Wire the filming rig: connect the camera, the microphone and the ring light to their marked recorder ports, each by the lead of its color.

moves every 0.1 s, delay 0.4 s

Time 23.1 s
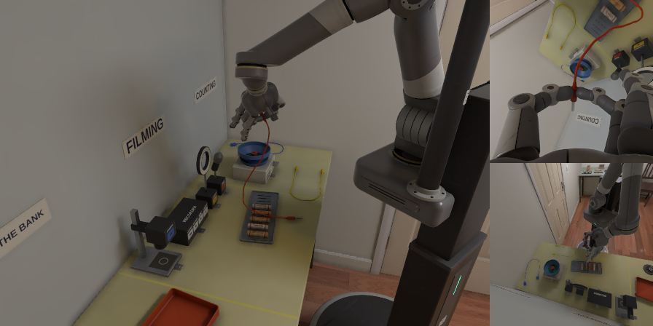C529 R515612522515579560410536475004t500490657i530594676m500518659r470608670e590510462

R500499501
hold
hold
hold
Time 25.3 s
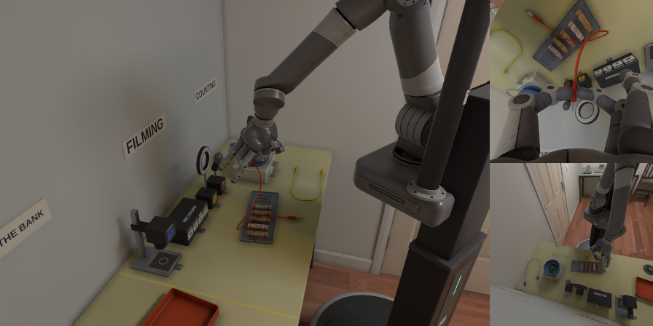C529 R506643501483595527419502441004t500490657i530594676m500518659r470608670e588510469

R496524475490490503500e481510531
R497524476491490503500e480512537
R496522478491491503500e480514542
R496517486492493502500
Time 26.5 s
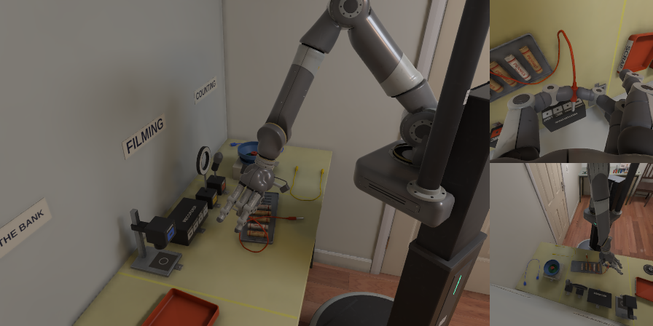C529 R498674475468592478454464419004t500490657i530594676m500518659r470608670e568525506

R482526526489489500500
R485521520491492499500
R487516514495495500500e490530507
R486514509498498501500
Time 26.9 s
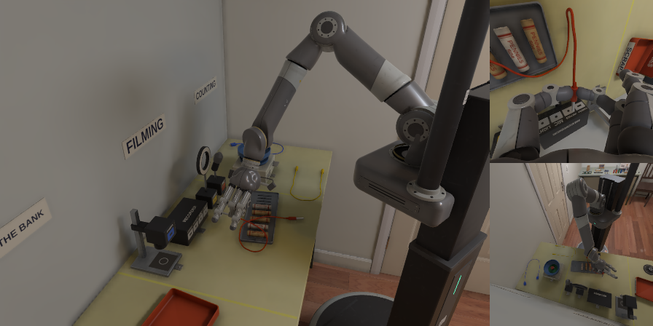C529 R491684485472587459467452419004t500490657i530594676m500518659r470608670e563547533

R483513506
R484512506
R489508504
R495503501
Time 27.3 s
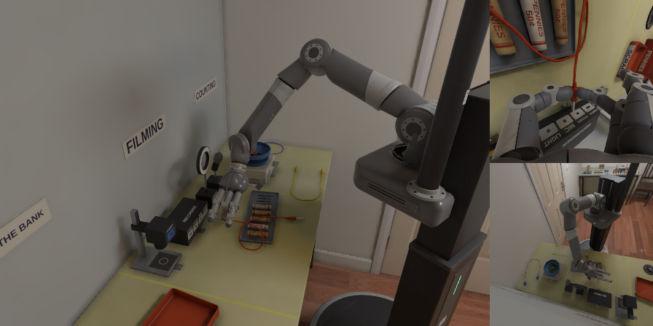C529 R482696496481579442480439423004t500490657i530594676m500518659r470608670e560566543

hold
hold
R500500500
R498500501500501500500
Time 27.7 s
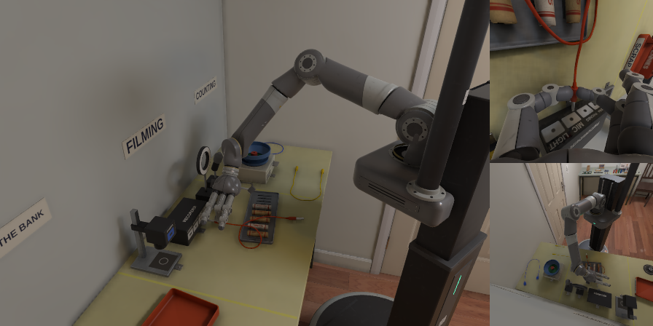C529 R476700498481579441480438424004t500490657i530594676m500518659r470608670e556573542

R496500501500502500500
R495499501500502500500
R495499501500502501500
R495499501501502501500
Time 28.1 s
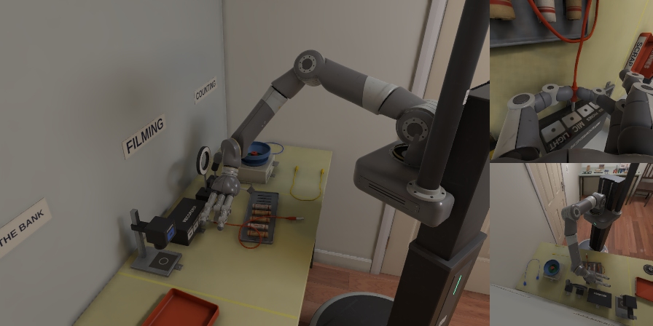C529 R475701498480579442480439424004t500490657i530594676m500518659r470608670e556574542

R495500501501502501500
R495500501
R496500501500501500500
R496500502
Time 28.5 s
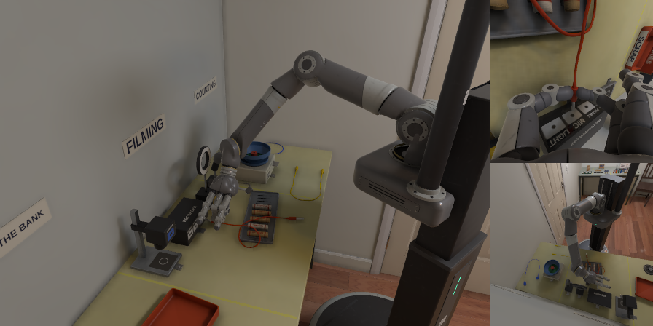C529 R473701498478579443478439424004t500490657i530594676m500518659r470608670e556574541

R496500501
R497500501
R497500501
R497499501
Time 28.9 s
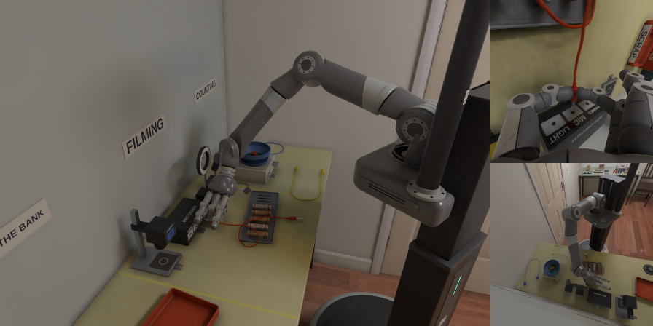C529 R471701499477579443476439424004t500490657i530594676m500518659r470608670e555574541

R498498500
R498498501
R496499501
R495500502
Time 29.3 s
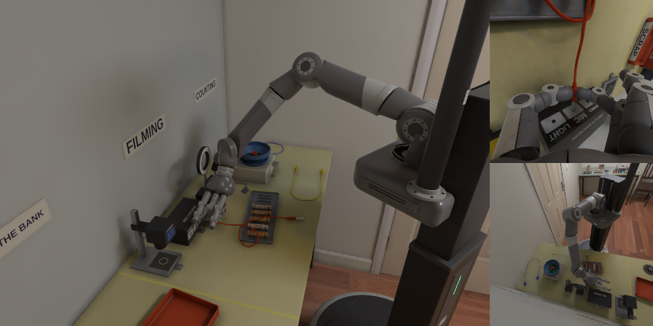C529 R469701499477579444477439424004t500490657i530594676m500518659r470608670e554575540

R494500502
R495499502
R496499502
R497499501
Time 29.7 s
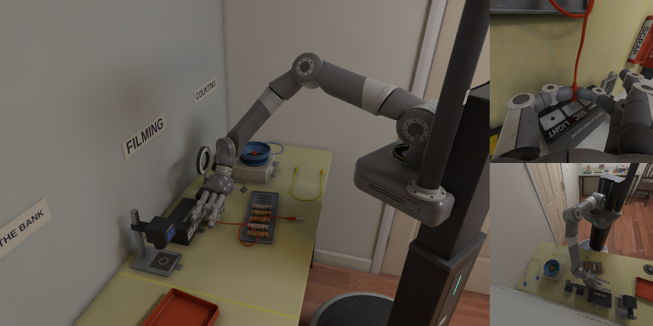C529 R468700500477579443477439424005t500490657i530594676m500518659r470608670e554575540

hold
hold
hold
Rt500506496m500489494
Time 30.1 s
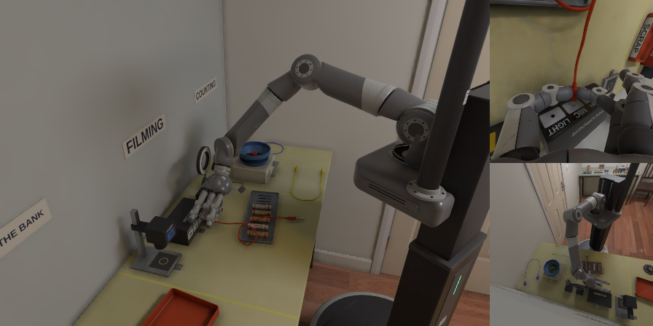C529 R466700500477579443476439424005t500490657i530594676m500518659r470608670e553576539

Rt500503499m500495498
Rt500499500m500500501
R500499500t500498500m500502500
R500500500t500497500m500503500
Rt500496500m500504500
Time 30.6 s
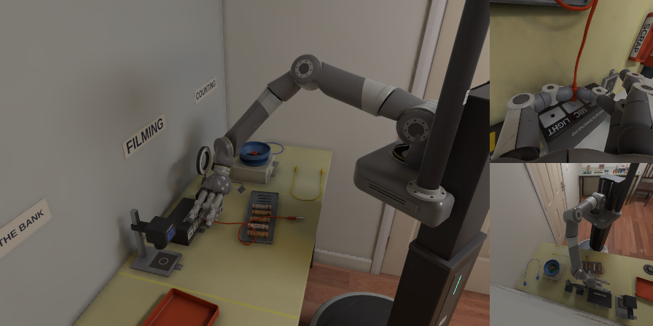C529 R466700500477579443476439424005t500490657i530594676m500518659r470608670e553576539

Rt500489500i500511494m500506500r500506496
Ri500517491m500504500r500507495
Rt500492500i500517491m500500501
Ri500516490m500497501r500510492
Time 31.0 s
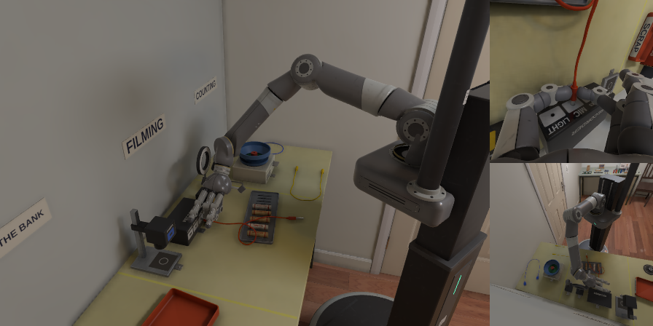C529 R466700501477579444477439424008t500488657i530594676m500520659r470608670e553576539

Rt500497500i500514490r500509492
R500499499t500498501i500510491m500498500r500509492
R499498498r500508493
R499497497i500504496r500508493
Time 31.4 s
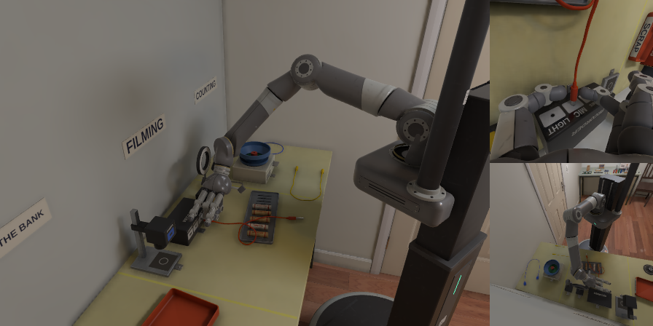C529 R466700500477579444477439424022t500479657i530609669m500524660r470613667e553576539

R499497497i500503497r500505496
Ri500503497
hold
Ri500503497
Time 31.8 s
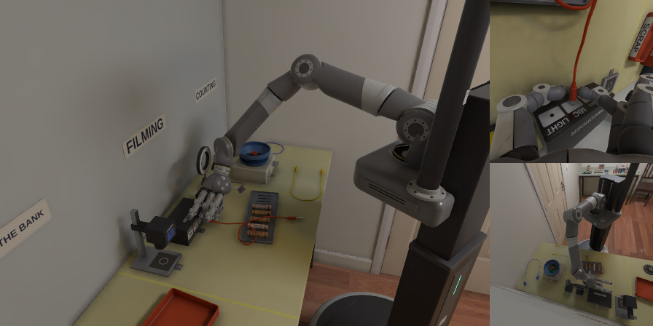C529 R466700500477579444477439424022t500477658i530621661m500522660r470619662e553576539

Ri500503497
Ri500503497
Ri500504496
hold
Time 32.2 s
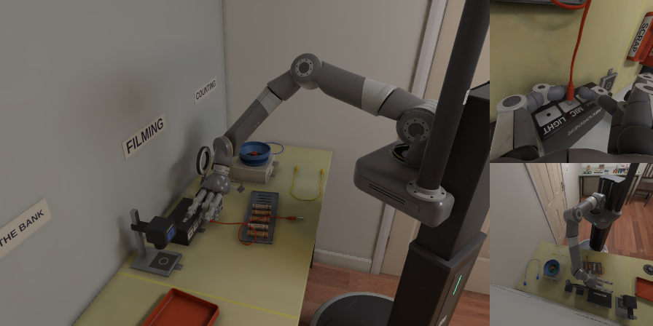C529 R465699499477579444477439424022t500476658i530618663m500522660r470624657e553576539

R500500499i500506495
hold
hold
Ri500505496
Ri500505496
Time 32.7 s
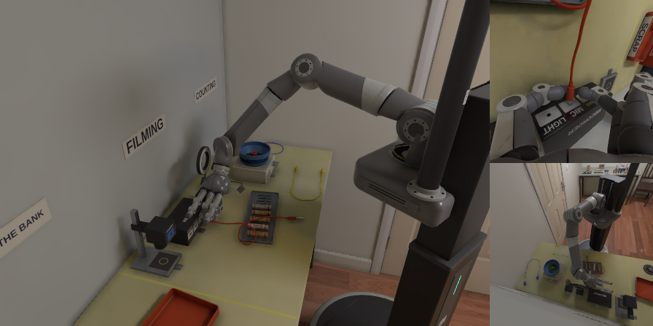C529 R466699499477579444477439424022t500476658i530615665m500522660r470625657e553576539

R502500500i500505496
R506500498i500504496
R509499497i500503497
R509499498499501501500
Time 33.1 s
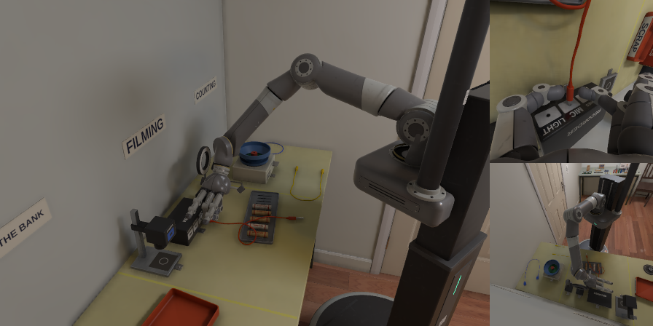C529 R465699499477579444477439424022t500476658i530619662m500522660r470625657e553576539

R508499499499502502500
R505499500499502503500
R503499499499502503500
hold
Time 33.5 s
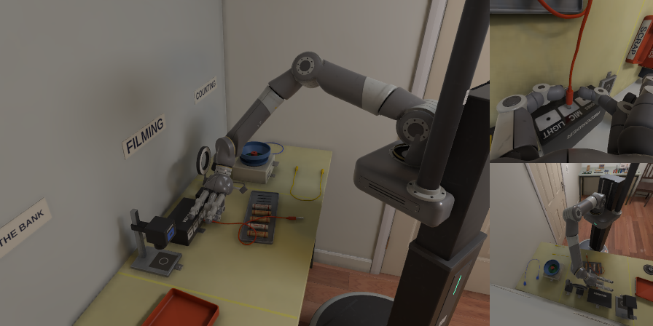C529 R468699498477579444477439424022t500476658i530623658m500522660r470625657e554574539

hold
R500499500
hold
Rt500505500m500495500
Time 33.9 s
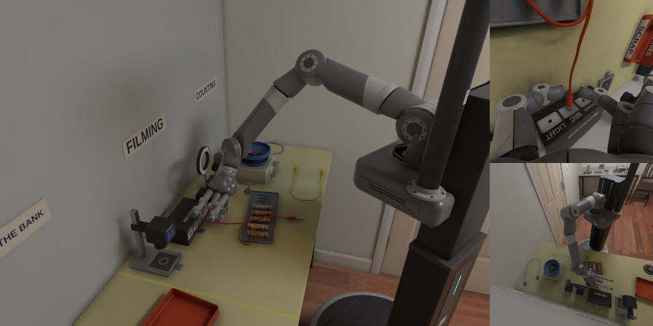C529 R470699498472577443477437426022t500476658i530624657m500522660r470625657e557574543

hold
Rt500505500m500495500
Rt500504500m500495500
Rt500503500m500495500
Rt500504500m500495500
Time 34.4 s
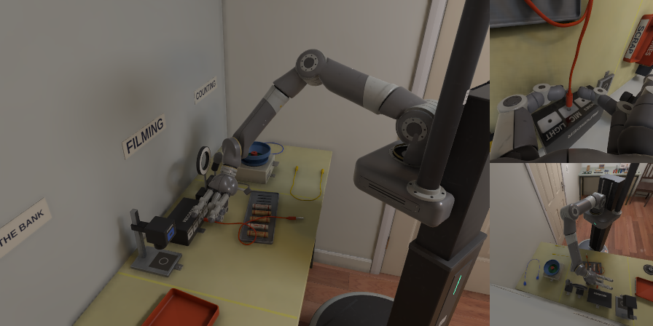C529 R470699498472577443477437426018t500478658i530624657m500519660r470625657e558574544

Rt500504500m500495500
Rt500504500m500495500
Rt500505500m500495500
Rt500505499
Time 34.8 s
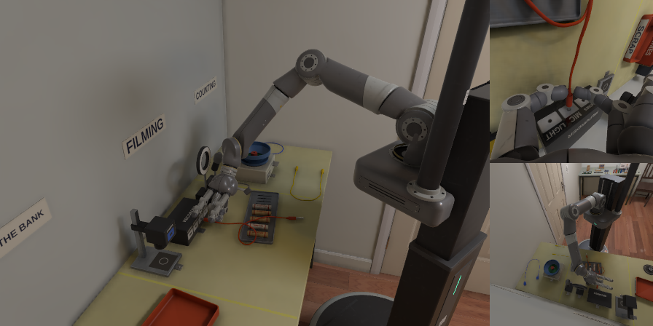C529 R470699498472577443477437426008t500482658i530624657m500513660r470625657e558574544

Rt500500499m500499499
Rt500502497i500498502m500495496r500498502
R500500500t500503496i500493506m500493495r500495505
Rt500505497m500492496r500493506
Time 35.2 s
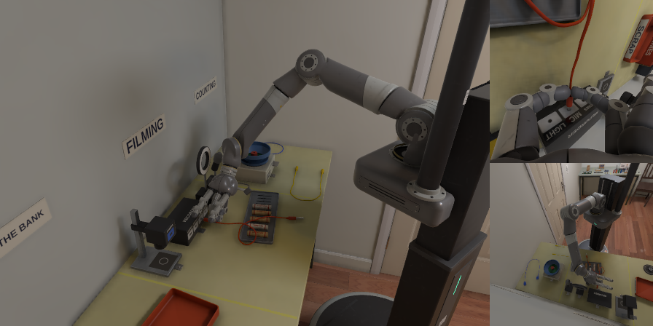C529 R470699498472577443477437426000t500486659i530624657m500509660r470625657e558574544

Ri500492506m500492496r500493506
Rt500506497i500492506m500491495r500493506
R498500501i500492506m500490494r500494505
R496500502t500507496i500492505
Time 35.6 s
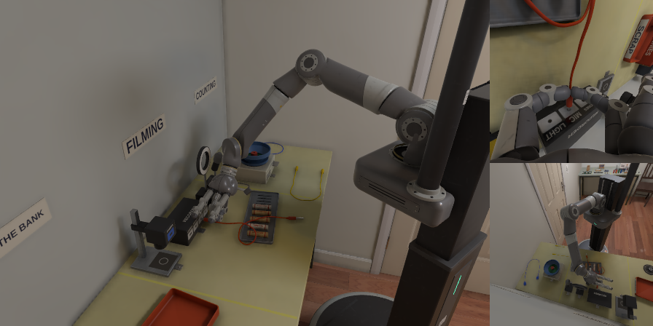C529 R470699498472577443477437426000t500486658i530621660m500508660r470622660e558574544

R494500502i500492505m500489494r500496503
R494499503i500492505m500488493r500497502
R493499503t500507496i500492505r500497502
R492499504
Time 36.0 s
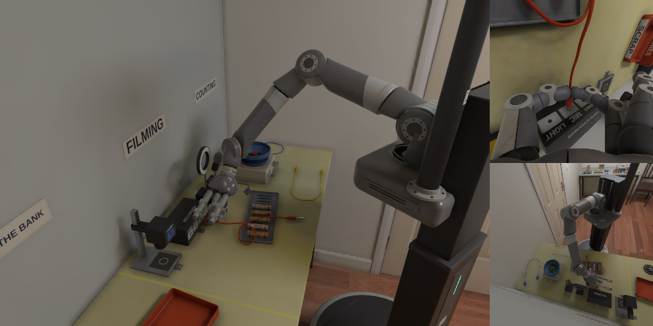C529 R470699498472577443477437426000t500486658i530611667m500508660r470614666e557574543

R491499504i500495502r500498501
R490499504
R491499504i500497501r500497502
R492499503i500497501r500496502
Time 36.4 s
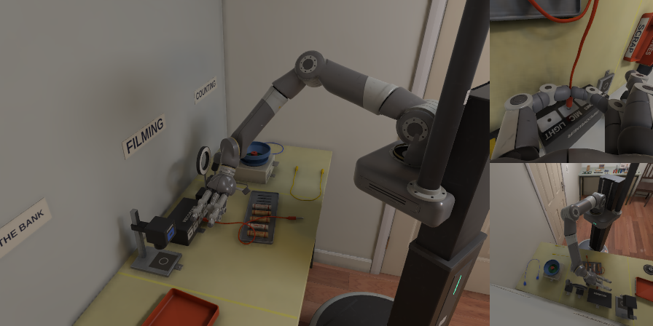C529 R469699498472577443476437426000t500487658i530602673m500508660r470609669e557575543

R491499504
R490499504
R489499504i500499501r500496502
R487499505
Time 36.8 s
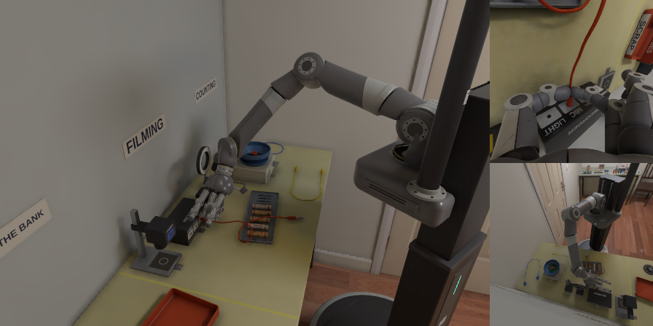C529 R467699499472577443476437426000t500487658i530598675m500508660r470607671e556576542

R485499506t500508496r500496502
R483499506
R498502500500500500500r500497501
hold
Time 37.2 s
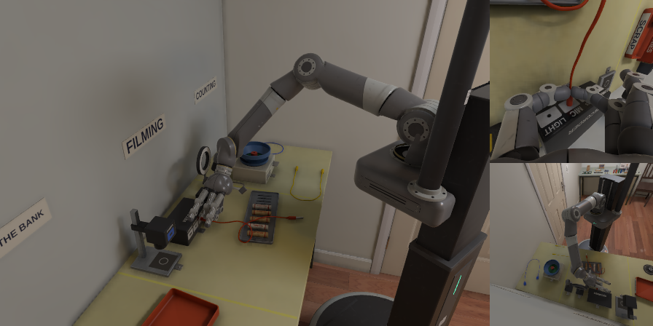C529 R466699499473577442476437426000t500486658i530595676m500508660r470602673e555576542

Rr500497501
hold
hold
hold
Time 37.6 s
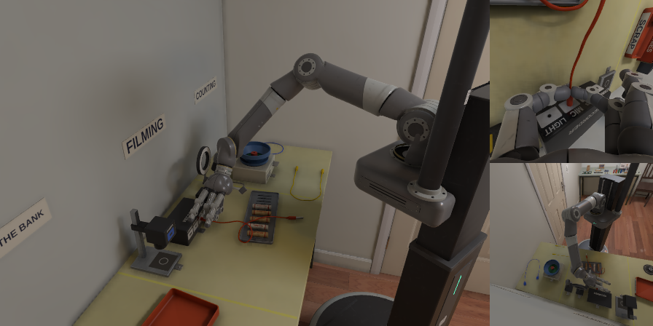C529 R466699499473577442476436427000t500487658i530595677m500508660r470598675e555576542

R499501500
R500501500
R501501499
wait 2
R499501500
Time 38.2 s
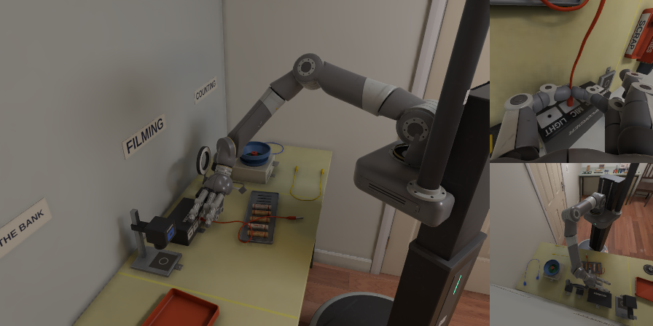C529 R466699499473577442476436427000t500487658i530595677m500508660r470596676e555576542

R498501500
R497501500
hold
hold
R500501500t500506497i500503498m500490494r500502499
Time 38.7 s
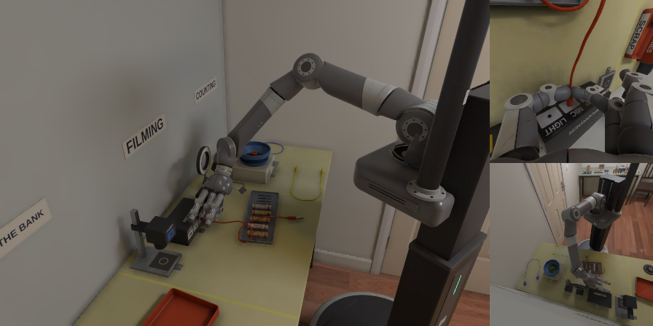C529 R466699499473577442476436427000t500487658i530595677m500508660r470596676e555576542

R501501499t500499498i500514492m500499497r500513493
R502501499t500492501i500517491m500509499r500517491
Rt500489501i500521487m500513500r500521487
Rt500490501i500517488m500513501r500517488
Rt500494500i500511491m500507501r500511491
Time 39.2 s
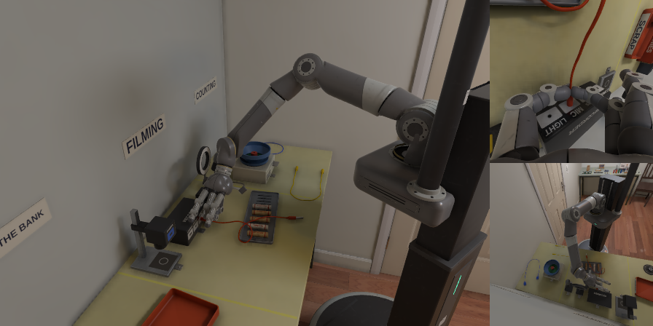C529 R466699499473577442476436427000t500487658i530596676m500508660r470597675e555576542

R500500500t500498499i500507494r500506494
Rr500503497
Ri500503497r500505496
Rr500503497
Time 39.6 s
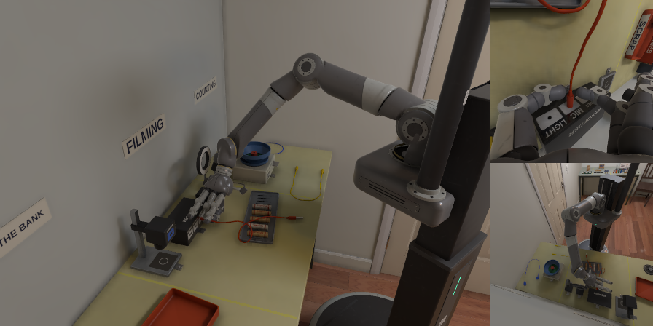C529 R467699499473577442476436427020t500477658i530620661m500521660r470620661e555576542

Rt500500501r500504497
Ri500503497
Rr500501499
hold
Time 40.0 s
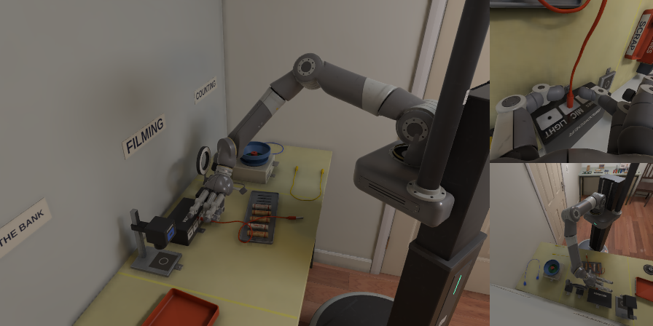C529 R467699499473577442476436427022t500476657i530624658m500522660r470621660e555576542

R501499500t500499500m500501500
R504495503r500503497
R508491506
R512489510501502500500
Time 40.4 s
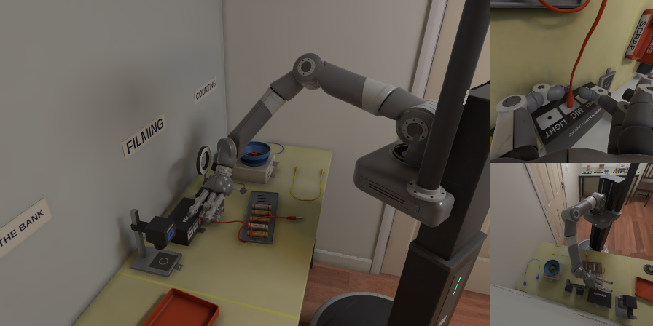C529 R467699499473577442476437427022t500476658i530622659m500522660r470624658e555576542

R517489513501505500500
R522490521503511500500
R527492528504516500500
R532492534505521501500
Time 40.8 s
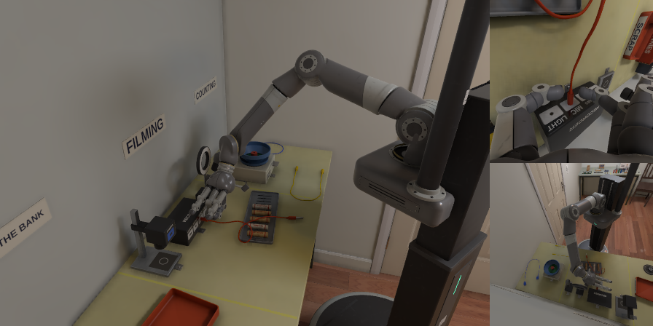C529 R469697501473577443476437427024t500475658i530622659m500522660r470622659e557574543

R537493539506524500500
R540492541505525499500
R540492541505526499500
R539492542504526499500
